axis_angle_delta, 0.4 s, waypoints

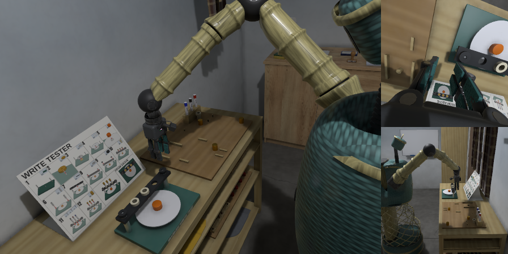R 733 -23 162, 3 1 -100, -1 100 1, 38. Base. Camera 105 595 794, 51 -68 -53, -84 -52 -13

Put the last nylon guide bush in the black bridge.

position: 3.3 -14.5 -1.0; rotation: -0.26 -0.96 0.01 2.3
base: 0.0 0.0 0.0
